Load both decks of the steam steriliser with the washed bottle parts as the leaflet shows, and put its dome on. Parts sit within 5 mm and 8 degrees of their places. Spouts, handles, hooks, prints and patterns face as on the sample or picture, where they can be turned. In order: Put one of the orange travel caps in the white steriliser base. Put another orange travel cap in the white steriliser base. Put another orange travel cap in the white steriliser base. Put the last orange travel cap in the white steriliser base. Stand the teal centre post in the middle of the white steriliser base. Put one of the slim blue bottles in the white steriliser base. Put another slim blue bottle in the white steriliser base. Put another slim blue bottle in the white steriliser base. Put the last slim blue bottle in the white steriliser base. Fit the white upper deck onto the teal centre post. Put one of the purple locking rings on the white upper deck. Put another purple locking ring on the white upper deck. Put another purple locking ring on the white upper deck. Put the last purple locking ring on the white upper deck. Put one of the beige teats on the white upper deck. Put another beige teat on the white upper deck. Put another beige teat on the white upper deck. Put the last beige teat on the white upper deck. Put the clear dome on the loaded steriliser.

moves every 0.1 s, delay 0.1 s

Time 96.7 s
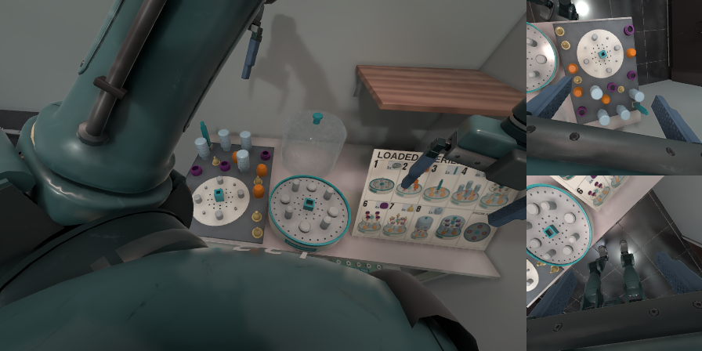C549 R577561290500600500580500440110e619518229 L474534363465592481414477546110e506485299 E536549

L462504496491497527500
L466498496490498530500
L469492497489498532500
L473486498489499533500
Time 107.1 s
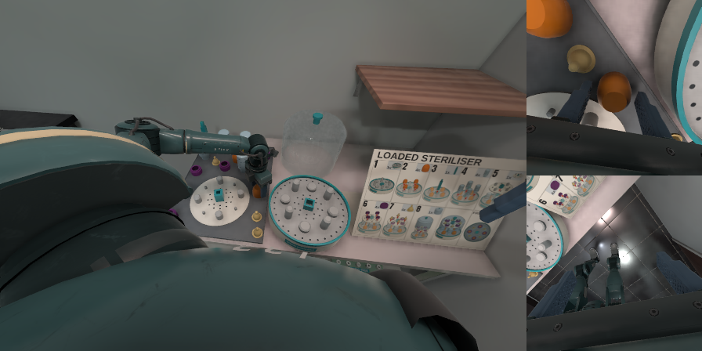C549 R599561273500600500580500440110e625523205 L495639356500600501555501416060e426564334 E536549

hold
L500499500500500500481
hold
hold
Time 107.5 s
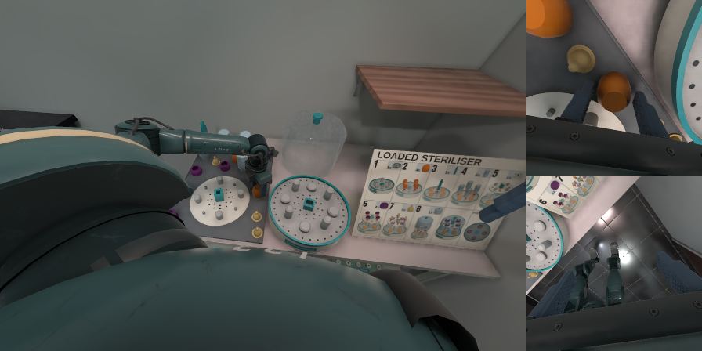C549 R599561273500600500580500440110e625523205 L495639356500600501555501416050e426564334 E536549

hold
hold
hold
L500496500
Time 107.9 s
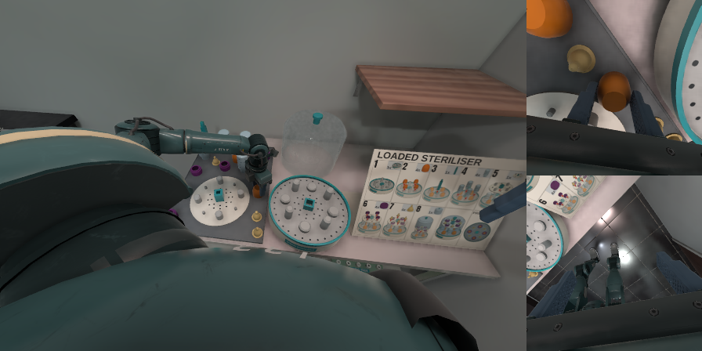C549 R599561273500600500580500440110e625523205 L495639356500600501555501416045e426564334 E536549

L500490500
L503478500
L508465500500501500500
L516459499500503500500
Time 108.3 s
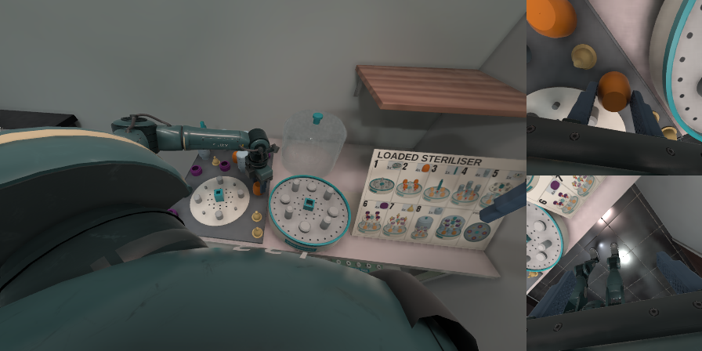C549 R599561273500600500580500440110e625523205 L496632356500600501555501416045e426562334 E536549

L525460498499504500500
L533463497499505500500
L538466498500505500500
L541472497500504500500
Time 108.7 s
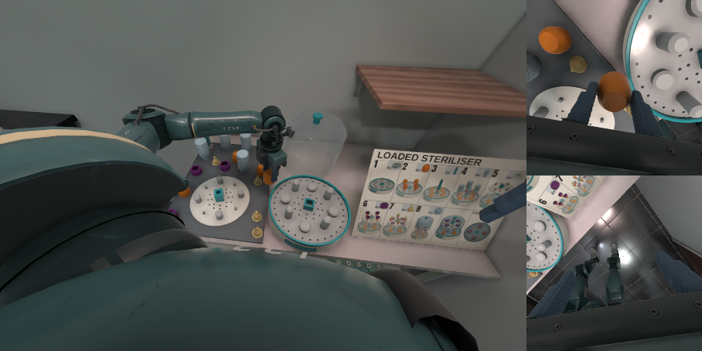C549 R599561273500600500580500440110e625523205 L508615355500600500549500413045e433559338 E536549

L545476497500504500500
L548483497500505500500
L548492497500505500500
L548501496501504500500
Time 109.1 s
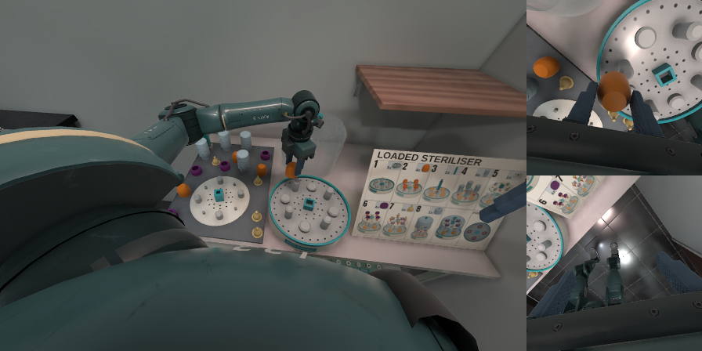C549 R599561273500600500580500440110e625523205 L528606353500600500543500410045e451559342 E536549

L545510496501503499500
L535515497
L519516499
L506513499
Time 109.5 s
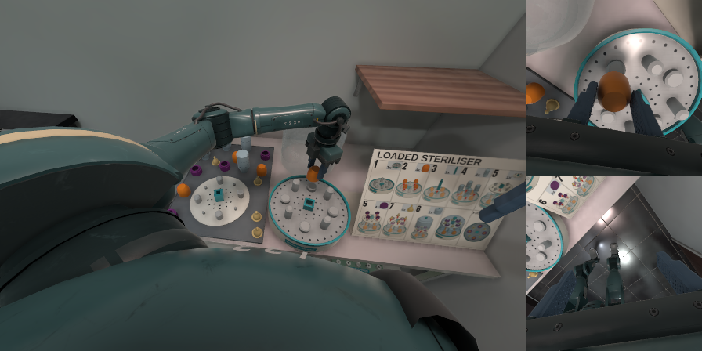C549 R599561273500600500580500440110e625523205 L545610352500600500540500408045e470560341 E536549

L501506500
hold
hold
hold
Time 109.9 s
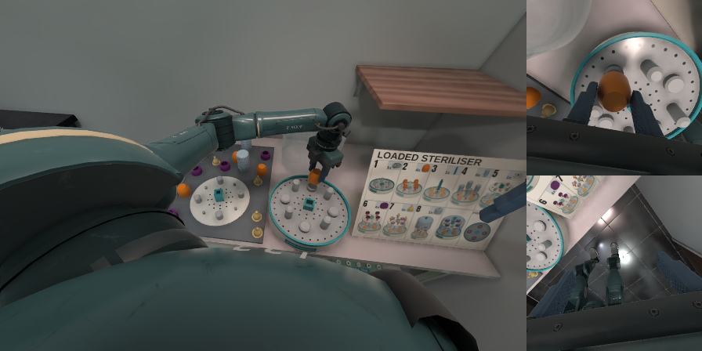C549 R599561273500600500580500440110e625523205 L546613352501600500540500408045e471561340 E536549

hold
L500507500
L500516500500500501500
L500524500
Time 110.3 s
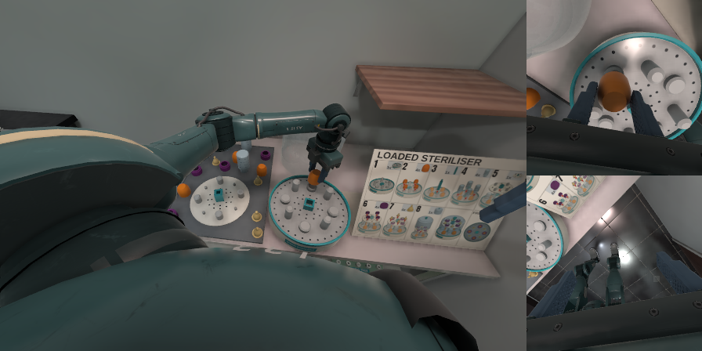C549 R599561273500600500580500440110e625523205 L546615352500600500540500408045e471562340 E536549

L500527500499500500500
L499523500
L500516500500500500500
hold
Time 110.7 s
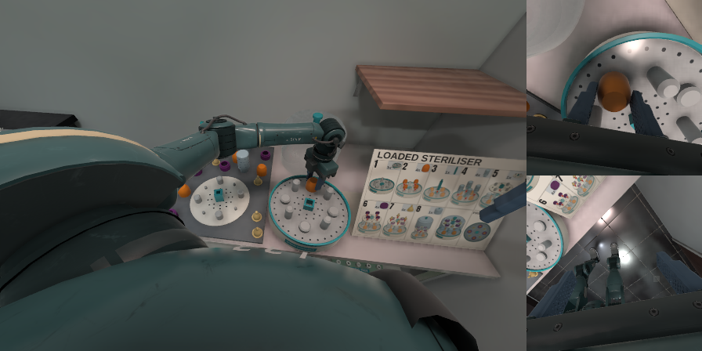C549 R599561273500600500580500440110e625523205 L546625352500600499540500408045e472566338 E536549

L500502500
hold
hold
L500501500500500500515
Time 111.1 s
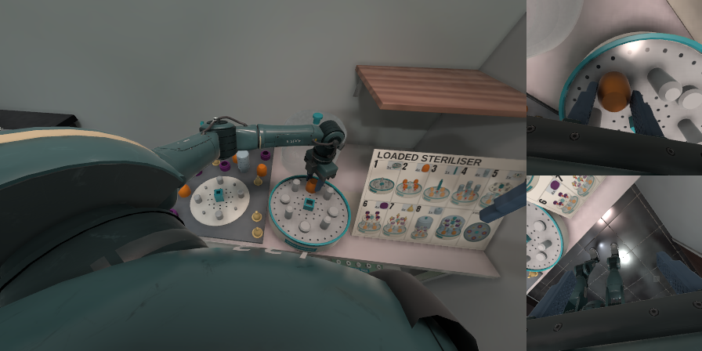C549 R599561273500600500580500440110e625523205 L546626352500600499540500408045e473566338 E536549

hold
hold
L500500500
L500495500
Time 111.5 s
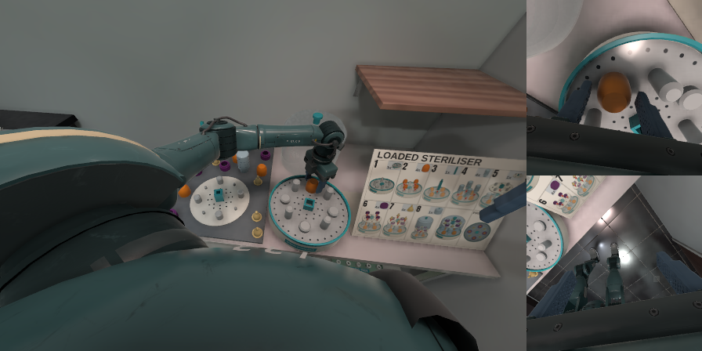C549 R599561273500600500580500440110e625523205 L546626352500600499540499408060e472567338 E536549

L500487500
L492480501
L478476501500499501500
L463478502500496501500
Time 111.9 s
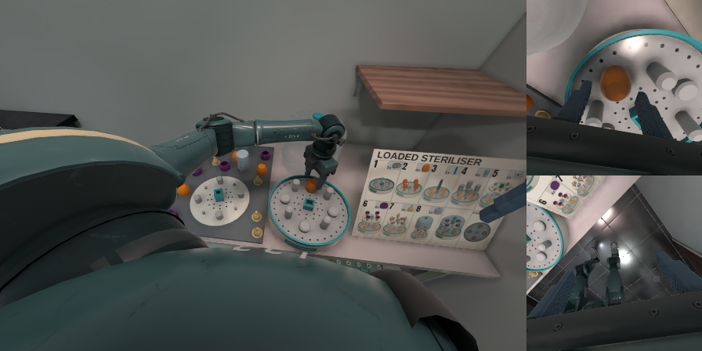C549 R599561273500600500580500440110e625523205 L543620352500600500540500408060e471565339 E536549

L453485502500493500500
L448491502500491500500
L446492502500489500500
L447493502499487500500
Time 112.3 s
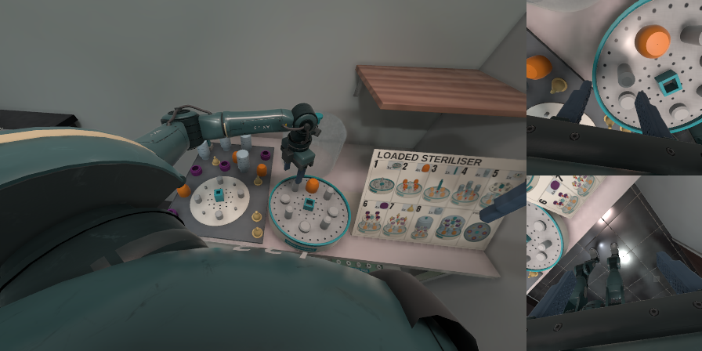C549 R599561273500600500580500440110e625523205 L523613353500600500550500413060e451561341 E536549

L446495502499486501500
L446496502500487501500
L445497502500487501500
L445499503500486500500
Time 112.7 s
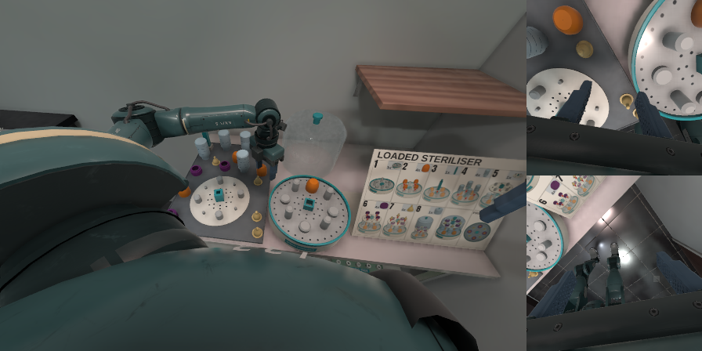C549 R599561273500600500580500440110e625523205 L499611354500600500566500425060e429557338 E536549

L445501502500486500500
L446503502500487500500
L446504502500487501500
L446506502500487501500
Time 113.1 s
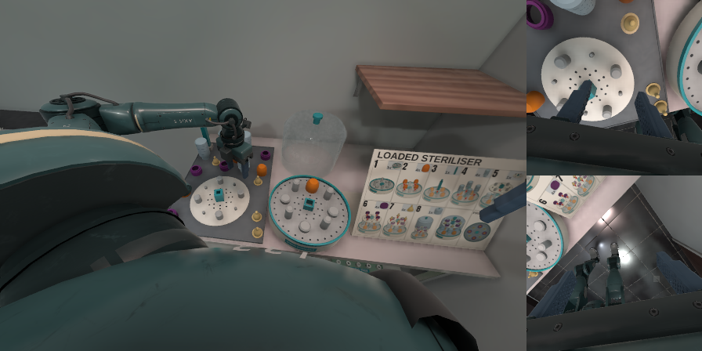C549 R599561273500600500580500440110e625523205 L475612355500600501580500440060e408548328 E536549

L447508502500486500500
L447510502500487500500
L447511502500487500500
L446512502500488500500
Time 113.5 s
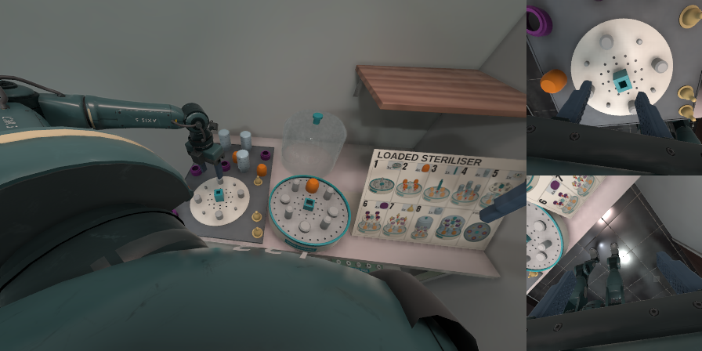C549 R599561273500600500580500440110e625523205 L451616355500600500591500458060e395536316 E536549

L447512503500490501500e489482481
L449514503500493501500e491488483
Re499497500 L453518502500496500500
L462521500
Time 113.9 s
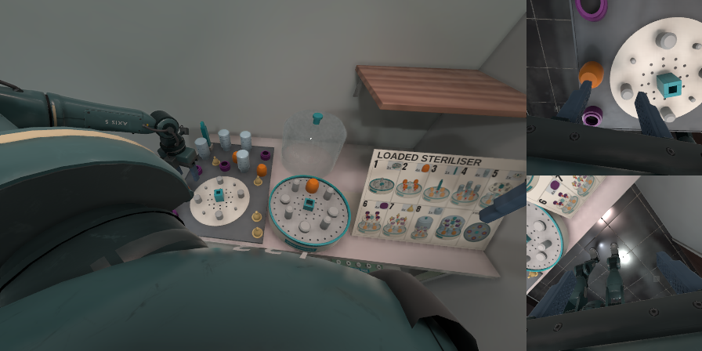C549 R599561273500600500580500440110e625523205 L428622357500600500596500470060e390527307 E536549

L477519501
L491514500
L498506500
hold
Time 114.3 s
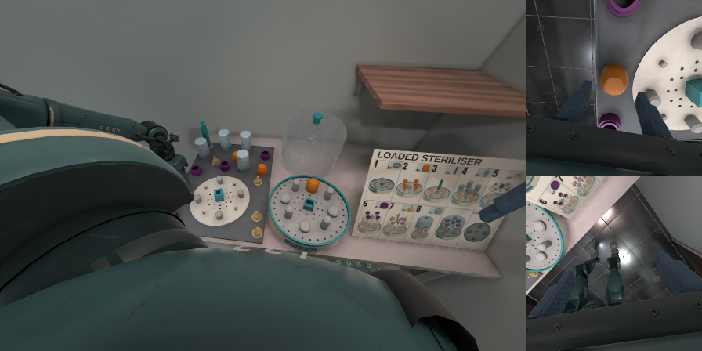C549 R599561273500600500580500440110e625522205 L420629357500600500596500471060e390527306 E536549

hold
hold
hold
L501500500
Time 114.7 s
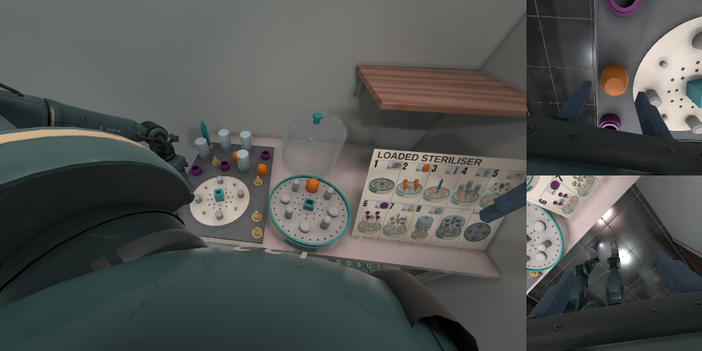C549 R599561273500600500580500440110e625522205 L420629357500600500596500471060e390527307 E536549

hold
L501500500
hold
hold
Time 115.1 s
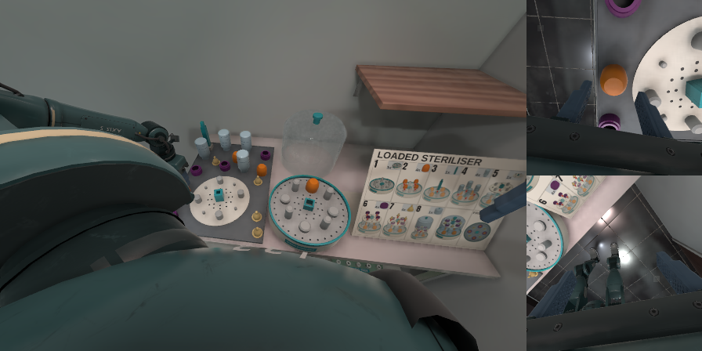C549 R599561273500600500580500440110e625522205 L420629357500600500596500471060e390527307 E536549

hold
L500506500
L499512499
L499518499
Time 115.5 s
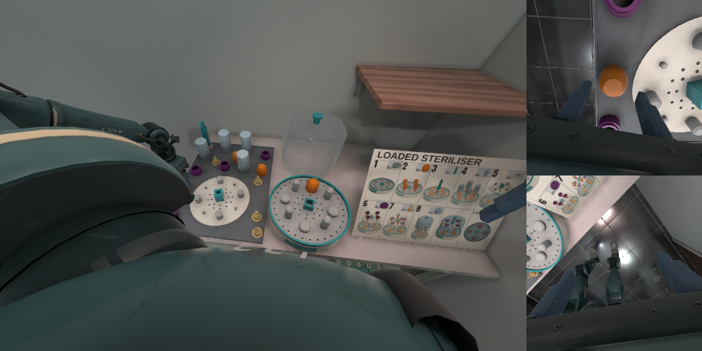C549 R599561273500600500580500440110e625522205 L420631357500600500596500471060e390527307 E536549

L499521500
L500519500
L500513500
L500507500
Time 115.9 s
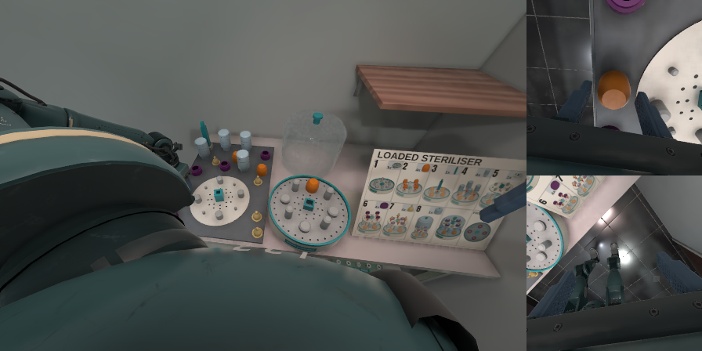C549 R599561273500600500580500440110e625522205 L420639357500600500596500471060e392531310 E536549

hold
hold
hold
hold
